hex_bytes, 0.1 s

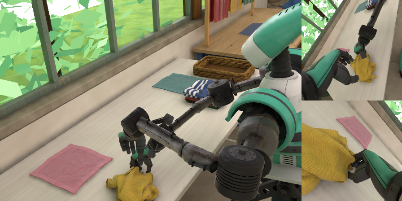R -92 865 1082, 0 100 0, -93 0 36, 24, tips 15 28 124, 21 66 125, 4 67 125, -13 66 122, -27 68 109. L -84 665 923, 0 100 0, 24 0 -97, 50, tips 15 -14 124, 21 -80 125, 4 -80 125, -13 -80 122, -27 -82 110. Base. Camera 880, -3 45 89, 100 7 0

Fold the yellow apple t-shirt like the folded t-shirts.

800800800800800800D7A80781E7F38007F17F98007F27F9800800800800800800800800800800800800795800800800800800800800800800800800800800800800800800800
